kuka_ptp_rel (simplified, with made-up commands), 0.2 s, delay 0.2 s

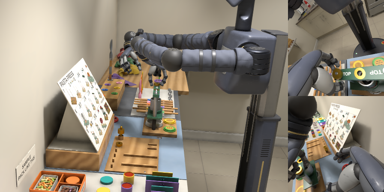R joints 63 65 -59 90 127 -69 -9, 502 -244 1057, -42 53 -73, 78 62 0, 62, tips 14 8 124, 24 85 125, 6 85 125, -10 40 66, -22 39 60. L joints 87 -7 -87 67 122 -93 -91, 399 -136 1016, 0 0 -100, 97 25 0, 38, tips 16 -20 125, 24 -73 125, 6 -73 125, -10 -41 65, -21 -40 59. Torso joints 721. Base. Camera 717 1595 1521, -14 -94 -31, -99 13 6

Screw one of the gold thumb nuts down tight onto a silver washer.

R: PTP_REL {A1 0.57, A2 -0.05, A3 0.11, A4 0.02, A5 -0.03, A6 -0.40, A7 0.59}
L: PTP_REL {A1 3.49, A2 6.30, A3 -3.67, A4 11.03, A5 -4.62, A6 15.60, A7 22.07}
L: GRIP(37.9)
SET_torso({t1 -5.0})
